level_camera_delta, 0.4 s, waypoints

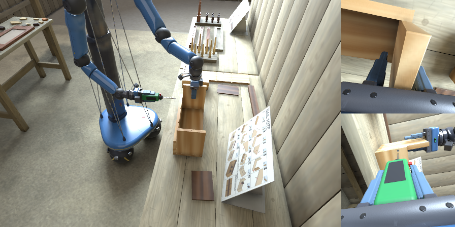R -116 908 1096, 99 0 -13, 0 -100 0, 46. L 139 863 1064, 0 100 0, 12 0 99, 40. Base. Camera 993, 0 69 72, 100 1 0

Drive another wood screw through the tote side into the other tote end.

R489499501500500500490 L500414500498500499500 B500500500
